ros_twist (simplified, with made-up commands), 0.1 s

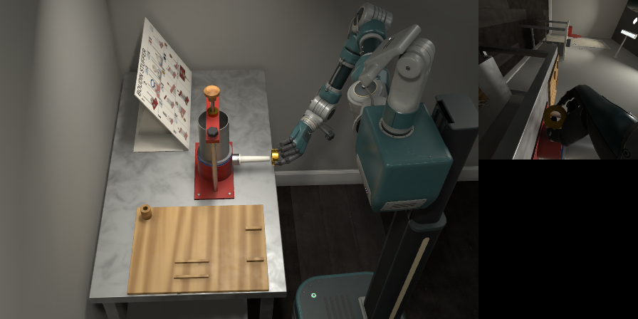R 264 -324 59, 85 3 -53, 7 98 17, 29, tips 16 17 124, 15 76 125, 6 45 62, -10 42 56, -22 42 51. Base. Camera 517 887 1428, -7 -66 -75, -99 11 0

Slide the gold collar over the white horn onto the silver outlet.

twist: {linear: {x: 0.021, y: -0.002, z: -0.012}, angular: {x: 0.00, y: 0.00, z: 0.00}}
gripper: {position: 0.014}
thumb: {thumb_x: 0.000, thumb_y: 0.000, thumb_z: 0.000}
index: {index_x: 0.000, index_y: 0.000, index_z: 0.000}
middle: {middle_x: 0.000, middle_y: 0.000, middle_z: 0.000}
ring: {ring_x: 0.000, ring_y: 0.000, ring_z: 0.000}
little: {little_x: 0.000, little_y: 0.000, little_z: 0.000}
cmd_vel: {linear: {x: 0.000, y: 0.000}, angular: {z: 0.00}}
